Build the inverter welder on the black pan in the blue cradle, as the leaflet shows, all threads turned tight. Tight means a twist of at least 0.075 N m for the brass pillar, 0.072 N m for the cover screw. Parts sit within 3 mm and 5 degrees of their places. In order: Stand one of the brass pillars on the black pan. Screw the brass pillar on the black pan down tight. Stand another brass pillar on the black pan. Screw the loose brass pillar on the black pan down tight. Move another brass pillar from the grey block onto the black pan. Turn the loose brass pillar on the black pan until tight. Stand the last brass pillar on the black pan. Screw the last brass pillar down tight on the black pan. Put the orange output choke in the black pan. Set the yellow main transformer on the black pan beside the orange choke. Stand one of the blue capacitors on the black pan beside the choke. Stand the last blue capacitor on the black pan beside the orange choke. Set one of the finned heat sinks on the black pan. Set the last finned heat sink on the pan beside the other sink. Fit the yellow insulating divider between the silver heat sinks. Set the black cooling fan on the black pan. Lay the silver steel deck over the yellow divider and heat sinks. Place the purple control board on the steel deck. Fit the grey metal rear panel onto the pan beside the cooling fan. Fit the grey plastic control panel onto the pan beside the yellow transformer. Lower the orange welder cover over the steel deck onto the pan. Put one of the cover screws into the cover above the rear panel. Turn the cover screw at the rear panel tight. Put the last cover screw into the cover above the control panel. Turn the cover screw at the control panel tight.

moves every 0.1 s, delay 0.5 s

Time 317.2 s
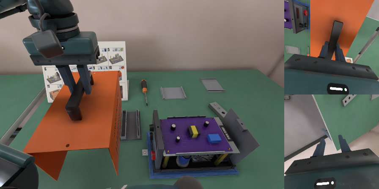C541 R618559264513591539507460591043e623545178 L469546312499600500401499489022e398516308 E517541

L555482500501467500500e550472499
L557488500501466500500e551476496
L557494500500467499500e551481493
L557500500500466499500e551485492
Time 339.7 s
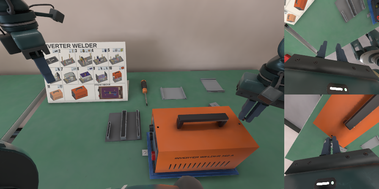C541 R574577311500600500413500550008e623533254 L434552329500600500567500426030e379524287 E517541

R499510500
R500507500
R500504500
R500502500500502500500
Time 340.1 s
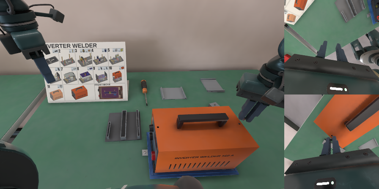C541 R574578311500600500412500547008e623533254 L434552329500600500567500426030e379524287 E517541

R500501500500511500500
R500502500500523500500
R500503500500535500500
R500503500500543500500
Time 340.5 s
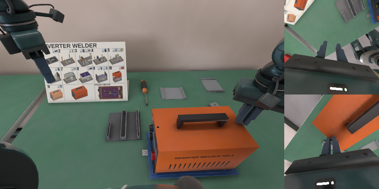C541 R574582311500600499412500547008e623535255 L434552329500600500567500426030e379524287 E517541

R500504500500549500500
R500504500500553499500e501497498
R500504500500554499500e501496498
R500504501500554500500e501498498
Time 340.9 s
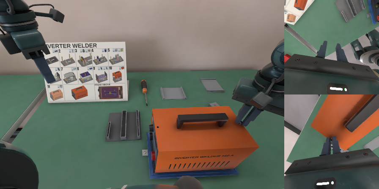C541 R574582311500600499426500567008e623535255 L435552329500600500567500426030e379524287 E517541

R500504501500554500500e500500500
R500504500500555500500e499499501
R500504500500555499500e500498500
R500500500500554499500e499497501
